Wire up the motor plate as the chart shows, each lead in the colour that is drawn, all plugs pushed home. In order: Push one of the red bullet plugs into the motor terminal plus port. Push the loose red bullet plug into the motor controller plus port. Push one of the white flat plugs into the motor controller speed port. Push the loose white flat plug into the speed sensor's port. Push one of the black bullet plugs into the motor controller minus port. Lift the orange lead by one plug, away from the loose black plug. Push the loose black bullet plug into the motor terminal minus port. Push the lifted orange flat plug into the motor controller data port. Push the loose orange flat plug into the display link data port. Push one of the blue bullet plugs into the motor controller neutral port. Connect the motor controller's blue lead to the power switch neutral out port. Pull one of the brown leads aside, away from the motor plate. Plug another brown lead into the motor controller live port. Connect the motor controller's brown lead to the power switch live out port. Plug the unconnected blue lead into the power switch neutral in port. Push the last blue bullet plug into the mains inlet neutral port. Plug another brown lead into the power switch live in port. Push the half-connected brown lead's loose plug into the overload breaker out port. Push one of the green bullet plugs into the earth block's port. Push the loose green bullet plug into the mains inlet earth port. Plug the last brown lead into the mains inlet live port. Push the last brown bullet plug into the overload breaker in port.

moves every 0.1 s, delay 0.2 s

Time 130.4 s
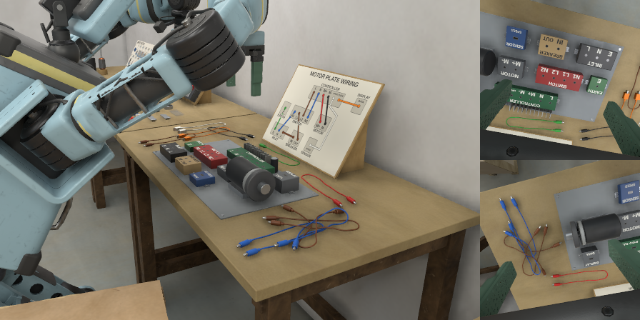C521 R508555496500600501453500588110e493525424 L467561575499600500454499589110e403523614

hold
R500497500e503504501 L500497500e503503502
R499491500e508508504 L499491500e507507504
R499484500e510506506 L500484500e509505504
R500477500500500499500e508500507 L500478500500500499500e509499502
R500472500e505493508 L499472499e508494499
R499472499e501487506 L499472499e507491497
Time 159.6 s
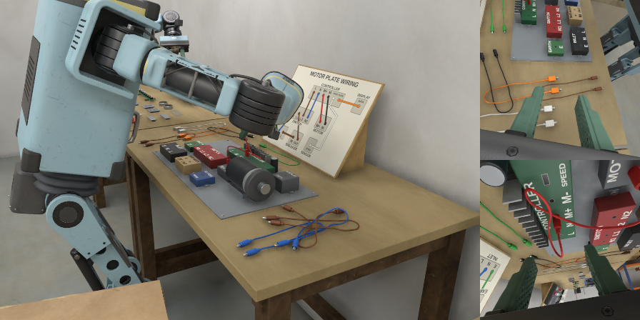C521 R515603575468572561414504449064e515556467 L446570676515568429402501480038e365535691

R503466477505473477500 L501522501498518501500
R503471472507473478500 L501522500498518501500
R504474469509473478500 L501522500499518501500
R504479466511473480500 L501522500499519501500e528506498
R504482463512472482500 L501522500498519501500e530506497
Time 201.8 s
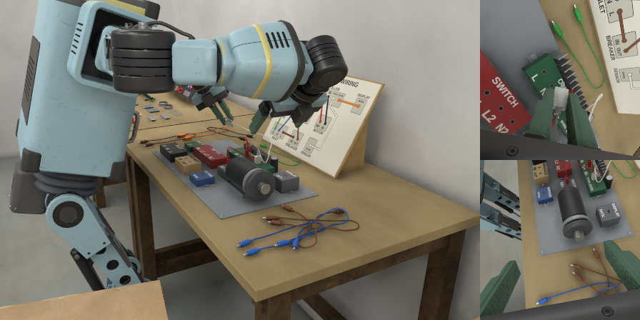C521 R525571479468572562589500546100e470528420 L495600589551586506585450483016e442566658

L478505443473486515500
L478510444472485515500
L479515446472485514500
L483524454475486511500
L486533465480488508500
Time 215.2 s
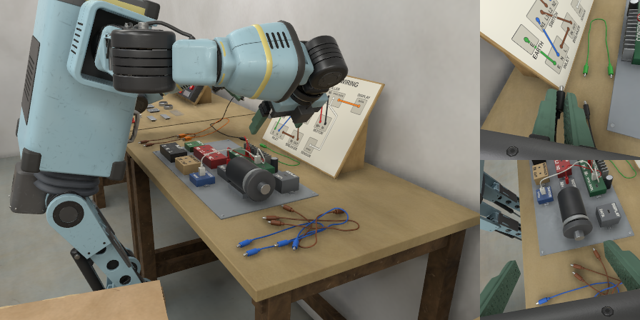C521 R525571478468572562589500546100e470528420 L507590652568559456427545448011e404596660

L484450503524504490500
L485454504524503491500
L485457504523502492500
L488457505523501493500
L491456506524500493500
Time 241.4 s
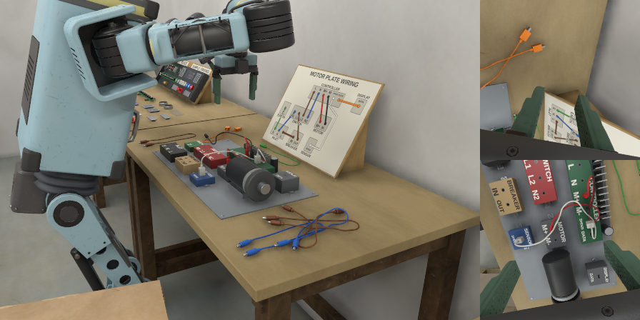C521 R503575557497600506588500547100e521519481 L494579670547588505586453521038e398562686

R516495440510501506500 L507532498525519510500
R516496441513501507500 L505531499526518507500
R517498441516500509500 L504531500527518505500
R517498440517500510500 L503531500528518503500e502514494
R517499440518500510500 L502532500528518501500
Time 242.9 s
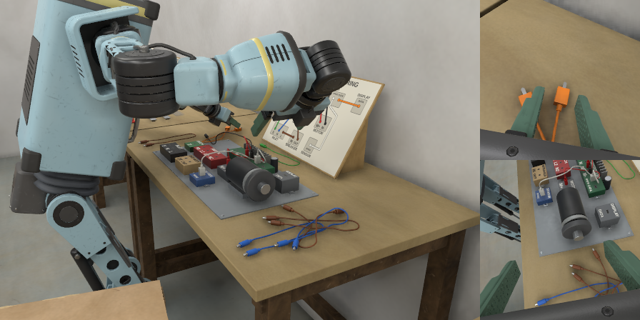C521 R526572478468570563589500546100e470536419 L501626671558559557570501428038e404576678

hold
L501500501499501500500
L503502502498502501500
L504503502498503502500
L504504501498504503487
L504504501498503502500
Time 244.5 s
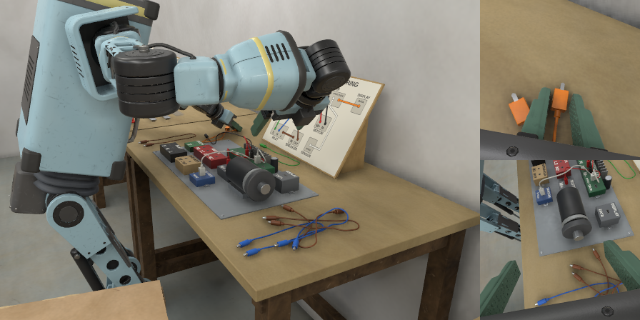C521 R526572478468571563589500546100e471536420 L505630673559563550565500424025e404576678

hold
hold
hold
L500500500500500500475
hold
hold
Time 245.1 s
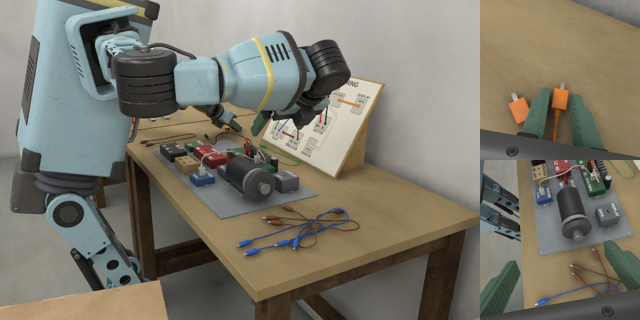C521 R526572478468571563589500546100e471536420 L505630673558564550565500424022e405575678

hold
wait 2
L500492500
L500483500500499499500
L499475501500498498500
L496473501500497498500
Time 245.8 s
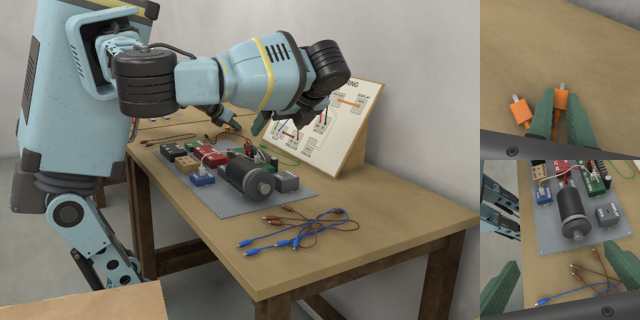C521 R526572478468571563589500546100e471536420 L504628673559564550565500424016e404575678

L493472501500497497500
L490471502500497497500
L488465504500497496500
L487457507501496496500
L485451509501494495500
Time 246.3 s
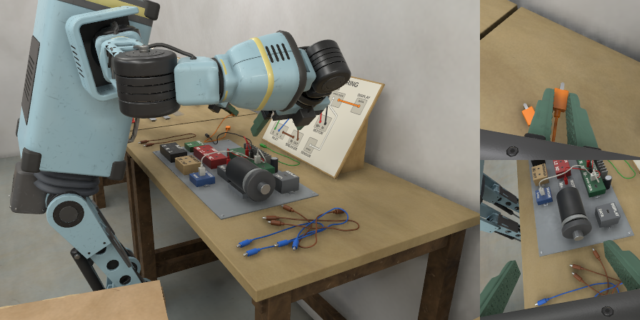C521 R526572478468571563589500546100e471536420 L501612674559561553569496427016e401570682

L483447509500494494500
L480447510500494494500
L478446512500494494500
L479448513499494494500
L480451514499494494500
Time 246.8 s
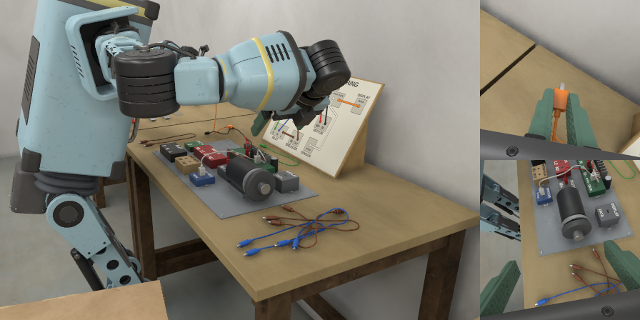C521 R526572478468571563589500546100e471536420 L491585679559554559575489435016e394561687

L482454514499494495500e486477507
L483458512499494495500
L485459511499495495500
L486460510499496495500
L489459509498496495500
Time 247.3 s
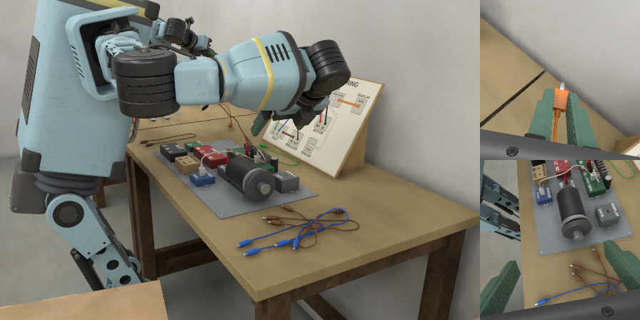C521 R526572478468571563589500546100e471536420 L480559686558549565580480443016e385549691

L493459506496496495500
L499460501495497495500
L504462496494498495500
L507468492493499495500
L507475491494499496500
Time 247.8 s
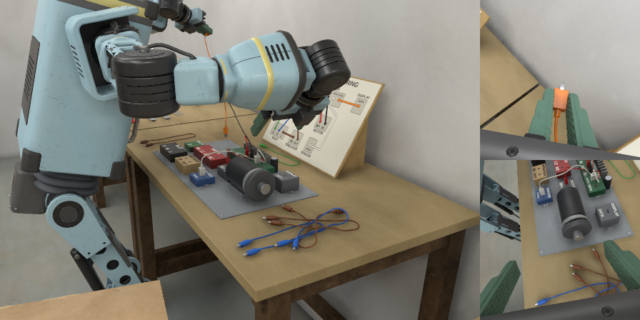C521 R526572478468571563589500546100e471536420 L476537688559548565581469450016e384542692

L504480494496499497500
L502481496496499497500
L503479495495500497500
L507478493495500496500
L510483491495500496500
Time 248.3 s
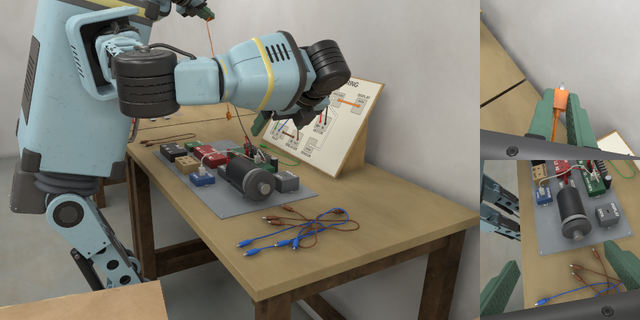C521 R526572478468571563589500546100e471536420 L479524684561551561579459455016e393538692

L510490491495500497500
L506496494
hold
hold
hold
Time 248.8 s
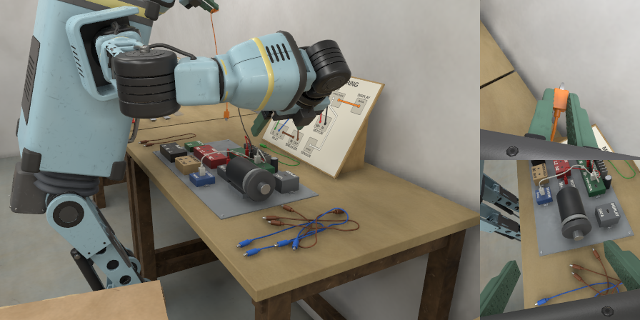C521 R526572478468571563589500546100e471536420 L483518681564552557577452458016e401535691

hold
hold
hold
L500500500
hold
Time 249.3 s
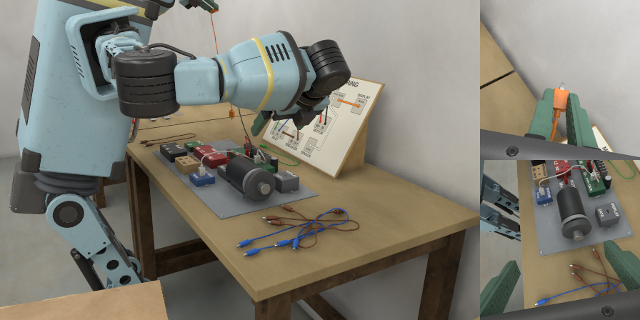C521 R526572478468571563589500546100e471536420 L483518681564552557577452458016e401535691

hold
hold
hold
hold
hold
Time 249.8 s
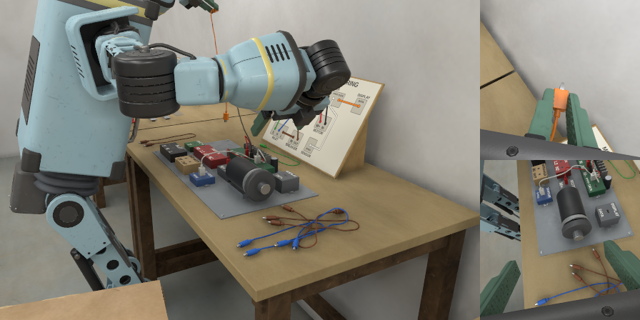C521 R526572478468571563589500546100e471536420 L483518681564552557577452458016e401535691

hold
hold
hold
hold
hold
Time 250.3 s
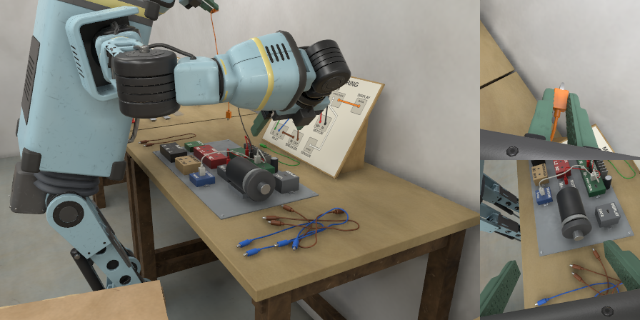C521 R526572478468571563589500546100e471536420 L483518681564552557577452458016e401535691

hold
hold
hold
hold
hold
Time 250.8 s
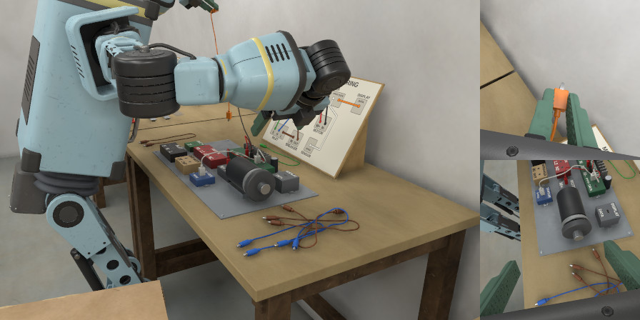C521 R526572478468571563589500546100e471536420 L483518681564552557577452458016e401535691

hold
hold
hold
hold
hold
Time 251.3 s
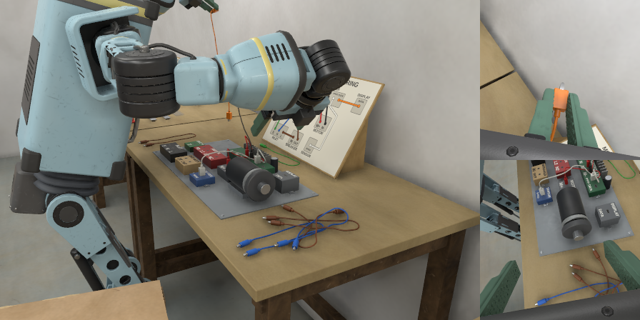C521 R526572478468571563589500546100e471536420 L483518681564552557577452458016e401535691

hold
hold
hold
hold
hold
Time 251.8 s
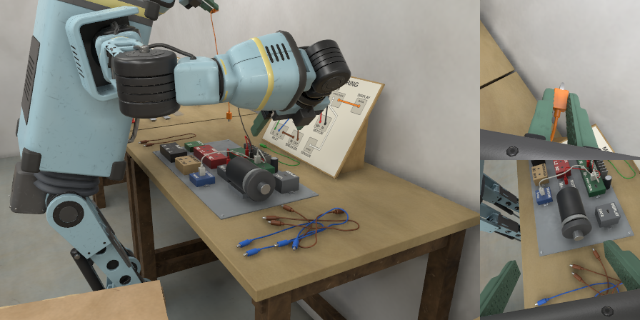C521 R526572478468571563589500546100e471536420 L483518681564552557577452458016e401535691

L499509501
L499520502
L498531503
L497537504
L497542505
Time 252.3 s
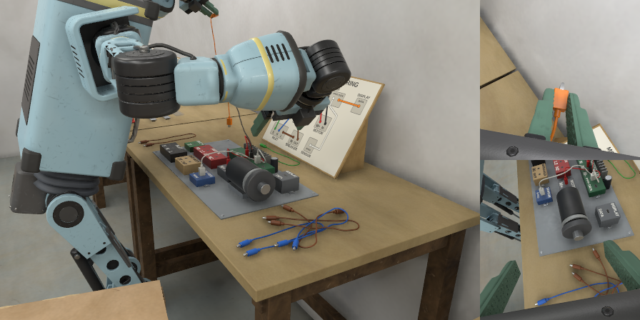C521 R526572478468571563589500546100e471536420 L483524681564552557577452458016e399537691

L498543505e475513501
L498543504
L497540504500501500500
L497538504
L498534503
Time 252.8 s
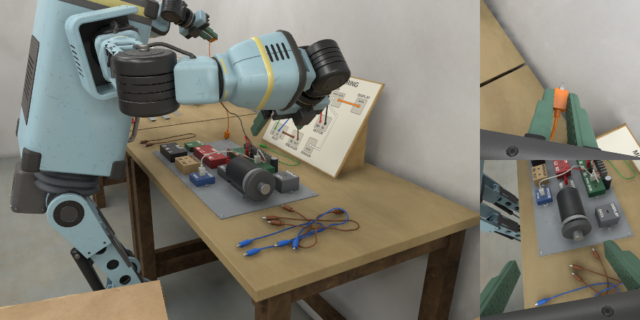C521 R526572478468571563589500546100e471536420 L481549684564552557577452458016e384546692

L498529502
L498524502
L499518502
L499513501
L500507501
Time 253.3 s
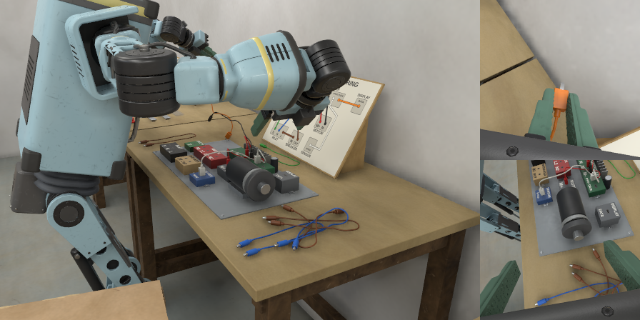C521 R526572478468571563589500546100e471536420 L480563685564552556577451458016e379550691

hold
L500500500
hold
hold
hold
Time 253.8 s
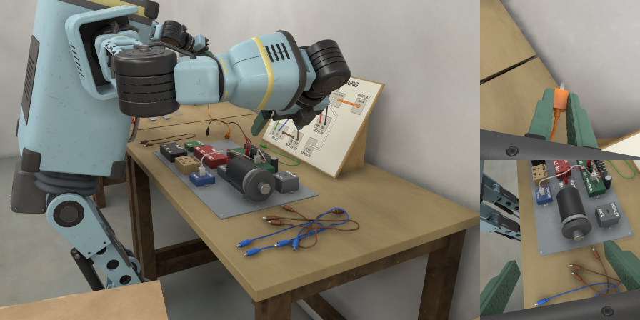C521 R526572478468571563589500546100e471536420 L480565686564552556577451458016e378551691

hold
hold
hold
hold
hold
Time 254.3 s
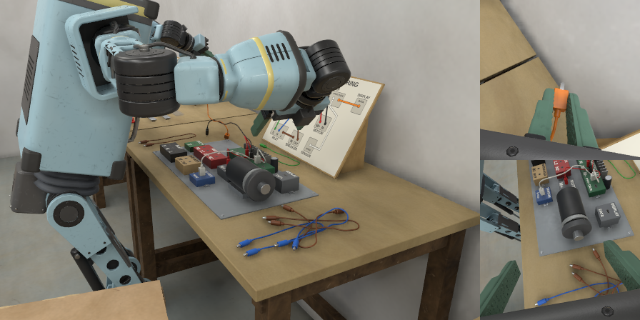C521 R526572478468571563589500546100e471536420 L480565686564552556577451458016e378551691

hold
L499512507
L497526515
L496536521
L497542523
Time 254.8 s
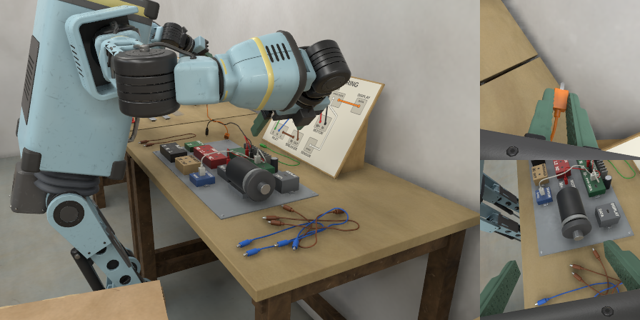C521 R526572478468571563589500546100e471536420 L480569688564552557577451458016e377551691

L497548524501500501500
L497550523
L496549523
L496547521
L497540517
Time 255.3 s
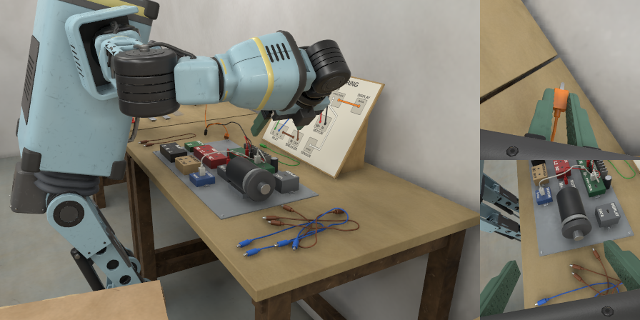C521 R526572478468571563589500546100e471536420 L478594700563552557577452458016e370555689

L498531513
L498521508
L499514504
L499507502
hold
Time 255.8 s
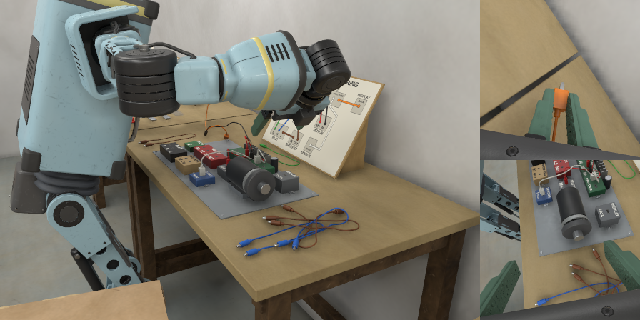C521 R526572478468571563589500546100e471536420 L477611708563552557577452458016e369560687

L500500500500501500500
hold
hold
hold
hold
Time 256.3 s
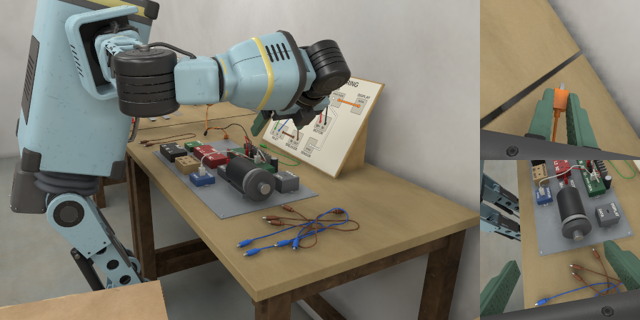C521 R526572478468571563589500546100e471536420 L477612708564552556577452458016e369561687

hold
hold
hold
hold
hold
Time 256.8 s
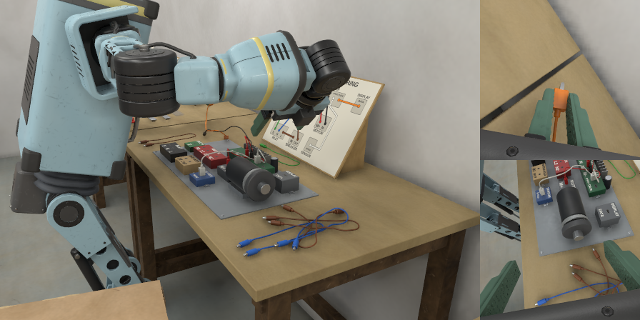C521 R526572478468571563589500546100e471536420 L477612708564552556577452458016e369561687

hold
hold
hold
hold
hold
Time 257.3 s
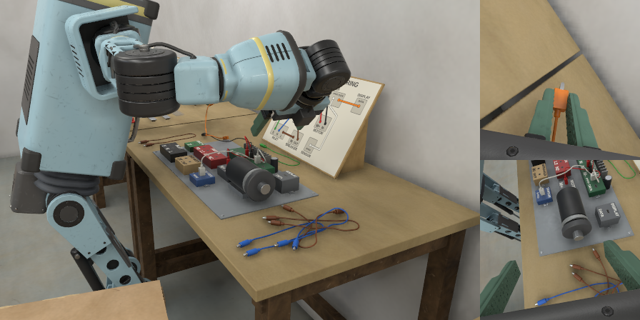C521 R526572478468571563589500546100e471536420 L477612708564552556577452458016e369561687

hold
hold
hold
hold
hold
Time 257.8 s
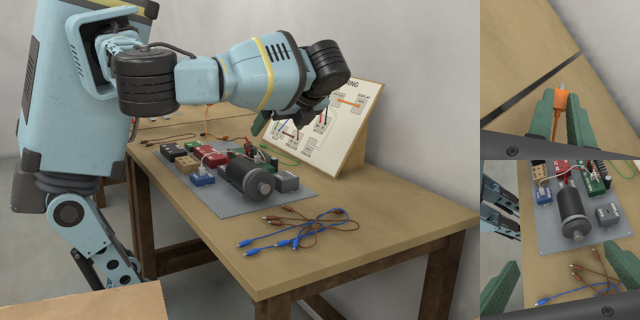C521 R526572478468571563589500546100e471536420 L477612708564552556577452458016e369561687

hold
hold
hold
hold
hold
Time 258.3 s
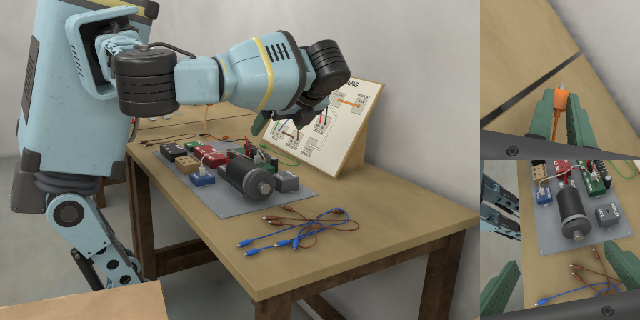C521 R526572478468571563589500546100e471536420 L477612708564552556577452458016e369561687

hold
hold
hold
hold
hold
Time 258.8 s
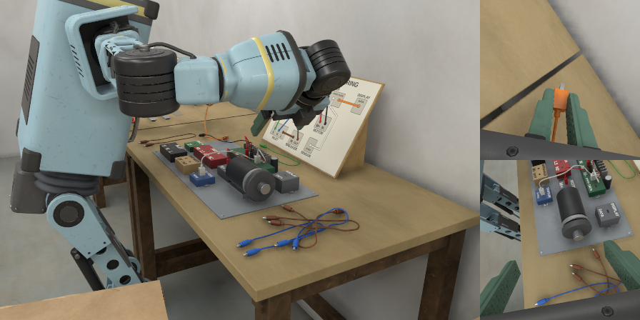C521 R526572478468571563589500546100e471536420 L477612708564552556577452458016e369561687

hold
hold
hold
hold
hold
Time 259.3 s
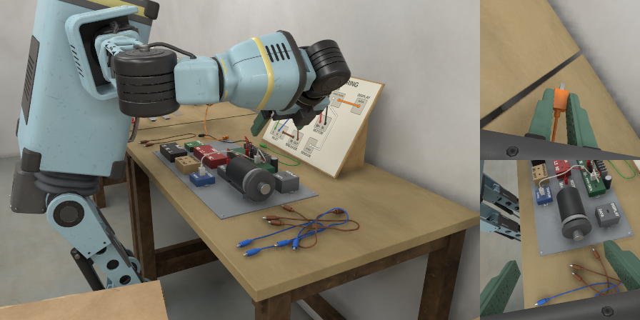C521 R526572478468571563589500546100e471536420 L477612708564552556577452458016e369561687

hold
hold
hold
hold
hold
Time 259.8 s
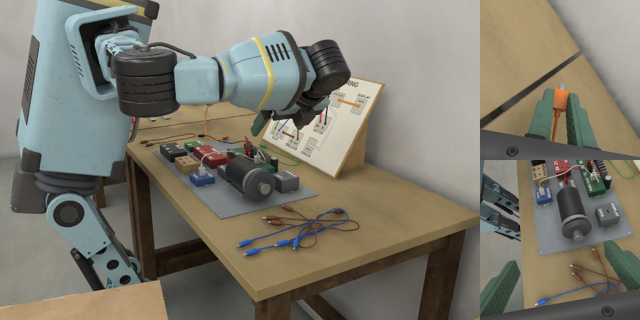C521 R526572478468571563589500546100e471536420 L477612708564552556577452458016e369561687

hold
hold
hold
hold
hold
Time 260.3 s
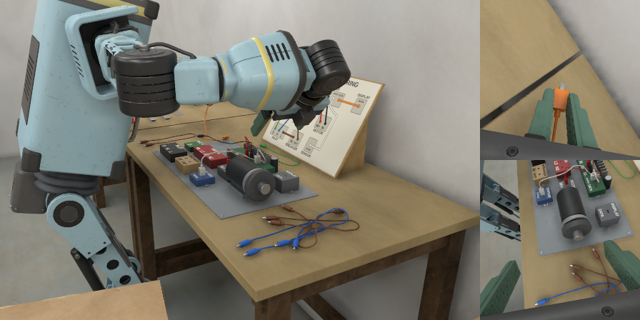C521 R526572478468571563589500546100e471536420 L477612708564552556577452458016e369561687

R495500516496500498460
R490500534491500495500
R486500548486500493500
R485500555482500491500
R484500558480500490500
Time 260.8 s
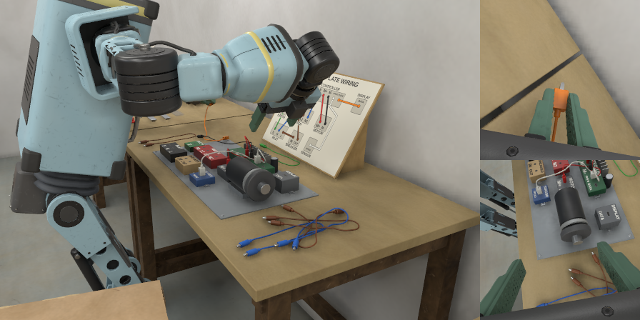C521 R523572488471578556589500546079e471535420 L477612708564552557577452458016e369561687

R484500558480500490500
R484501558480501490500
R484501557481501490500e560483550
R484502556482500490500 Le501497502
R484502554483500491500
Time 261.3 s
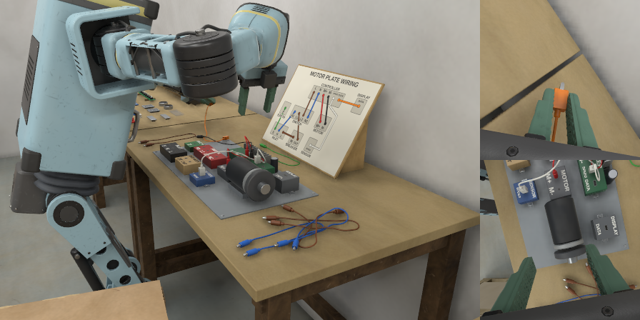C521 R514572520488597523589501545060e493531432 L477612708564552557577452458016e369561687

R484503556485501492500
R484504558487501493500 L500500500
R483505559490500495500e522485588
R482506559493500496500e511488582
R483507559
